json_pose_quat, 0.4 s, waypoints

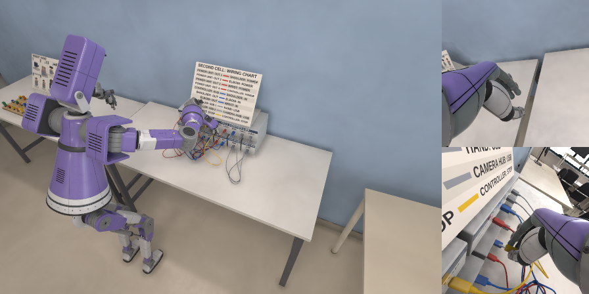R 564 -371 125, 11 -1 -99, -4 -100 1, 7, tips 14 35 124, 24 55 126, 6 57 125, -10 42 56. L 473 309 193, 7 -6 -100, -78 -62 -2, 25, tips 15 -27 125, 23 -67 126, 6 -67 125, -10 -40 66. Base. Camera -441 -940 1113, 64 33 -69, 44 -90 -3
{"right": {"position": [0.564, -0.371, 0.125], "rotation": [0.005, 0.998, -0.019, 0.053], "gripper": 0.007, "thumb": [0.014, 0.035, 0.124], "index": [0.024, 0.055, 0.126], "middle": [0.006, 0.057, 0.125], "ring": [-0.010, 0.042, 0.056]}, "left": {"position": [0.473, 0.309, 0.193], "rotation": [0.012, 0.900, -0.434, 0.047], "gripper": 0.025, "thumb": [0.015, -0.027, 0.125], "index": [0.023, -0.067, 0.126], "middle": [0.006, -0.067, 0.125], "ring": [-0.010, -0.040, 0.066]}, "base": [0.000, 0.000, 0.000]}

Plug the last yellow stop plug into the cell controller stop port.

{"right": {"position": [0.598, -0.372, 0.127], "rotation": [0.006, 0.998, -0.033, 0.053], "gripper": 0.000, "thumb": [0.018, 0.056, 0.116], "index": [0.021, 0.043, 0.121], "middle": [0.006, 0.048, 0.120], "ring": [-0.010, 0.042, 0.057]}, "left": {"position": [0.473, 0.309, 0.192], "thumb": [0.015, -0.026, 0.125]}}
